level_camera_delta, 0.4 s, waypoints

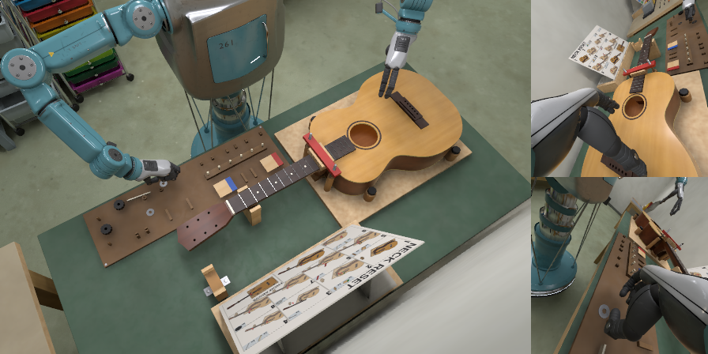R -309 1060 518, 0 100 0, 96 1 29, 15, tips 17 26 107, 17 69 108, 6 44 74. L 352 860 752, 0 100 0, 23 0 97, 96, tips 15 12 123, 21 -106 124, 4 -106 125. Base. Camera 1089, 0 89 45, 100 0 0

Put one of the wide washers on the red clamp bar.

R491503499500501500501t500500500i500500500m500500499 L500500500 B500500500
